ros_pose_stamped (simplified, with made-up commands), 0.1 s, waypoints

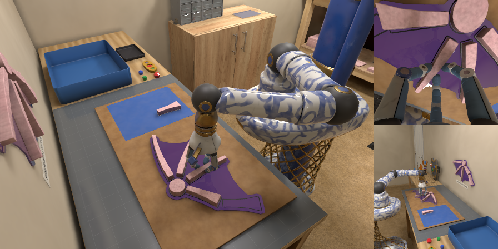R 452 229 35, 1 0 -100, 32 -95 0, 20, tips 0 -17 147, 16 12 148, -14 10 146. Camera 631 689 624, -20 -73 -65, -95 30 -4
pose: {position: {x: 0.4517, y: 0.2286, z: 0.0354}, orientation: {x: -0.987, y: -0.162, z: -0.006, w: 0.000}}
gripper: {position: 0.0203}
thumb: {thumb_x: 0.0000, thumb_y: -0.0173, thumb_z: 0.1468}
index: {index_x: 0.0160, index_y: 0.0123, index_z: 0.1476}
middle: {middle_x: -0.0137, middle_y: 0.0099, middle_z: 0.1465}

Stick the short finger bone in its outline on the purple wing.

pose: {position: {x: 0.4517, y: 0.2282, z: 0.0338}, orientation: {x: -0.987, y: -0.162, z: -0.005, w: 0.000}}
gripper: {position: 0.0067}
thumb: {thumb_x: 0.0000, thumb_y: -0.0083, thumb_z: 0.1429}
index: {index_x: 0.0160, index_y: 0.0086, index_z: 0.1474}
middle: {middle_x: -0.0113, middle_y: 0.0026, middle_z: 0.1441}
